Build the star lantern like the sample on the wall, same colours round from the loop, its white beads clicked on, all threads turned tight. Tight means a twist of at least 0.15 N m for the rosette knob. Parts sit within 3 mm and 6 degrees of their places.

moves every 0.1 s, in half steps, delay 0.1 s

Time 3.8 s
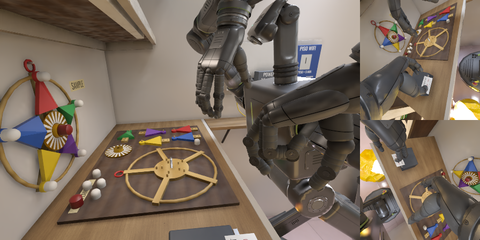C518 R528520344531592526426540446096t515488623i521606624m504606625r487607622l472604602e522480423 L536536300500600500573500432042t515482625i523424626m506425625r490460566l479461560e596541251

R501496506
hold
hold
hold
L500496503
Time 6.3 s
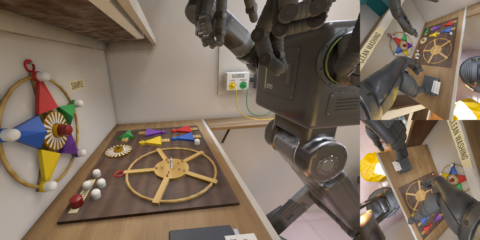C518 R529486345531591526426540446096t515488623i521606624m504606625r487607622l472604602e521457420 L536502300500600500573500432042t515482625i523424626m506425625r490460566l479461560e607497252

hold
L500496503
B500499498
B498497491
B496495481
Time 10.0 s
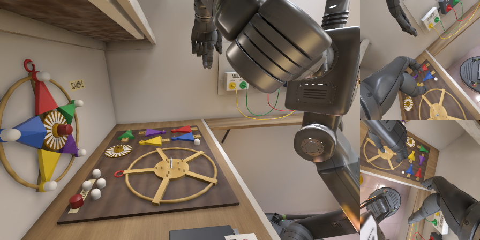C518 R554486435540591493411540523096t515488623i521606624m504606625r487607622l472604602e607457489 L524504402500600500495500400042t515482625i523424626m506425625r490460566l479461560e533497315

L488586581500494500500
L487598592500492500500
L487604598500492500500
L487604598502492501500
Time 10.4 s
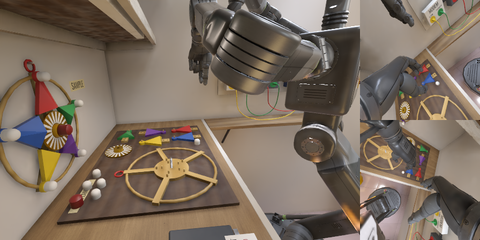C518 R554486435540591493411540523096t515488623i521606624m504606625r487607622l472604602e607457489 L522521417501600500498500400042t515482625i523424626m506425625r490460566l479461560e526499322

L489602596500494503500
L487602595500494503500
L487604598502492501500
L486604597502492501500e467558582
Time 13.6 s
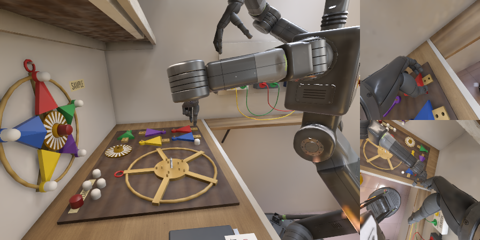C518 R554486436540591493411540523096t515488623i521606624m504606625r487607622l472604602e607457489 L515574462500600500510499400042t515482625i523424626m506425625r490460566l479461560e506512362

hold
hold
hold
hold
L503500500
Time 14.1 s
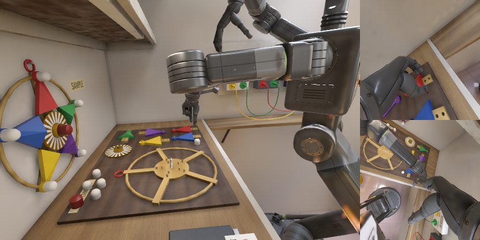C518 R554486436540591493411540522096t515488623i521606624m504606625r487607622l472604602e607457489 L515574462500600500510500400042t515482625i523424626m506425625r490460566l479461560e505508363

L503502500
L503506500
L504510501
L503510503
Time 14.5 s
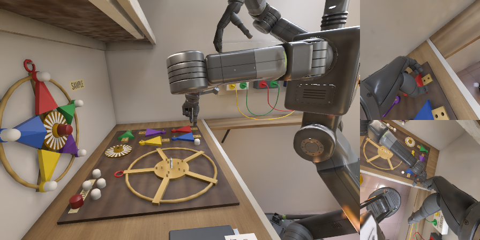C518 R554486436540591493411540522096t515488623i521606624m504606625r487607622l472604602e607457489 L515575462500600500510500400042t515482625i523424626m506425625r490460566l479461560e505508363

L502510501502500501500
L502508501
L503510500
L503510500
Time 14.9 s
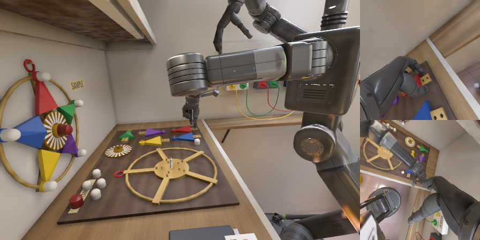C518 R554486436540591493411540522096t515488623i521606624m504606625r487607622l472604602e607457489 L515577462500600500510500400042t515482625i523424626m506425625r490460566l479461560e505509363

L503510500
L503508500
L503508500
L503510500
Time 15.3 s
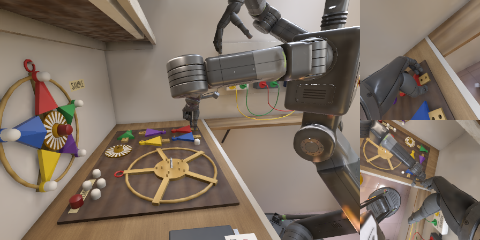C518 R554486436540591493411540522096t515488623i521606624m504606625r487607622l472604602e607457489 L515580462500600500510500400042t515482625i523424626m506425625r490460566l479461560e505510363

L502510501
L502510501
L503508500
L503508500
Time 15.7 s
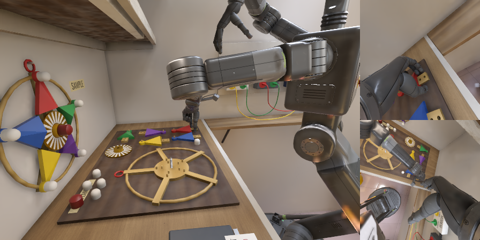C518 R554486436540591493411540523096t515488623i521606624m504606625r487607622l472604602e607457489 L515582462500600500510500400042t515482625i523424626m506425625r490460566l479461560e505511364

L503508500
L503498500
hold
hold
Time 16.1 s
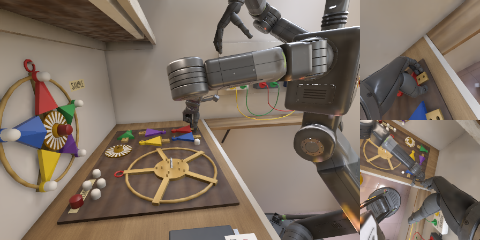C518 R554486436540591493411540523096t515488623i521606624m504606625r487607622l472604602e607457489 L515583462500600500510500400042t515482625i523424626m506425625r490460566l479461560e505512364

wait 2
Li501501500
Lt500497500i500501500
Lt500493500i500506500m500504501
Lt500494500
Lt500494500i500506500m500505500
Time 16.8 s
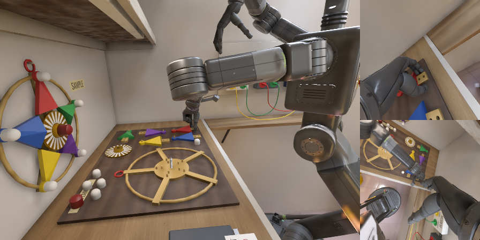C518 R554486436540591493411540522096t515488623i521606624m504606625r487607622l472604602e607457489 L515583462500600500510500400036t515479625i524428626m506427626r490460566l479461560e505512364

L502498501t500495500i500506500m500506500
Lt500495500i500506500m500506500
Lt500494500i500506500m500505500
Lt500498499i500502499m500501499
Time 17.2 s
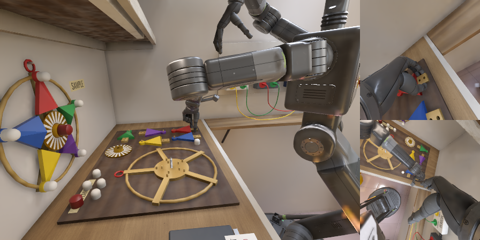C518 R554486436540591493411540522096t515488623i521606624m504606625r487607622l472604602e607457489 L515583462500600500510500400026t515475625i524434626m506434626r490460566l479461560e505512364

Lt500491497i499504498m500503498r500500499l500500499
Lt501484495i499507497m500506497r500500497l500500497
Lt501481495i499509498m500508497l501500497
L503492500i499509498r500500497
L503486500r500500497l501499497
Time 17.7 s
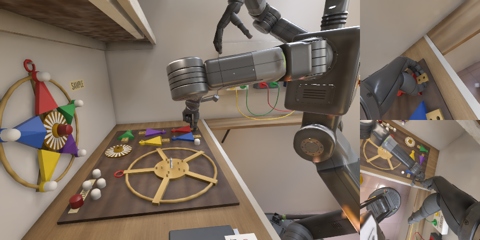C518 R554486436540591493411540523096t515488623i521606624m504606625r487607622l472604602e607457489 L515583462500600500510500400022t515472624i524435625m506434625r490460563l479461557e505512364

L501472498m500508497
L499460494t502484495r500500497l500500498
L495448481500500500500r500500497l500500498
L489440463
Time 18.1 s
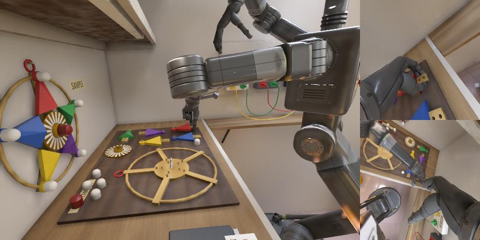C518 R554486436540591493411540522096t515488623i521606624m504606625r487607622l472604602e607457489 L515578462500600500510500400021t515471624i524436625m506435625r490460560l479460554e505510363

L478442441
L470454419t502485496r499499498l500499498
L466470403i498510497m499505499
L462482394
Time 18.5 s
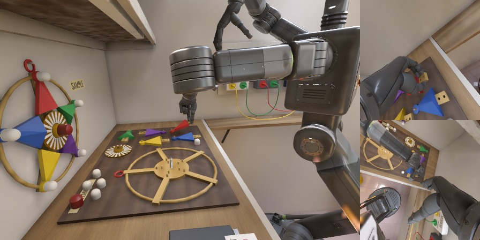C518 R554486436540591493411540522096t515488623i521606624m504606625r487607622l472604602e607457489 L511568451500600500510500400019t515470624i524435626m506437624r490460558l479460552e509506350

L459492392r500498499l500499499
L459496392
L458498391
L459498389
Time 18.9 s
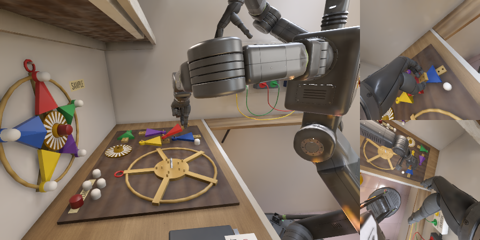C518 R554486435540591493411540523096t515488623i521606624m504606625r487607622l472604602e607457489 L502566429500600501510501400019t515470624i523435626m506437625r490458556l478458551e519504330

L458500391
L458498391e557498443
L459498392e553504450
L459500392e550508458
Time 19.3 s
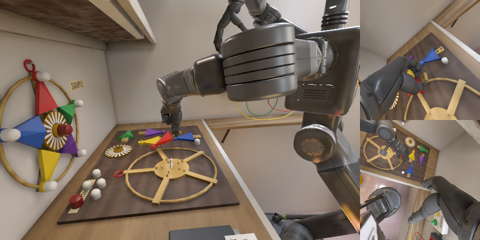C518 R554486435540591493411540523096t515488623i521606624m504606625r487607622l472604602e607457490 L493566407500600501510501401019t515470624i523435626m506437625r490458556l478458551e531503317

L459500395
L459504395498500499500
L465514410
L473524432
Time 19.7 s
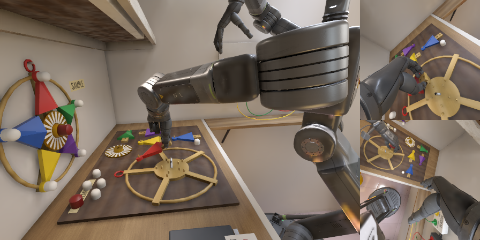C518 R554486435540591493411540523096t515488623i521606624m504606625r487607622l472604602e607457490 L485566385500600501510501401019t515470624i523435626m506437625r490458556l478458551e540504310

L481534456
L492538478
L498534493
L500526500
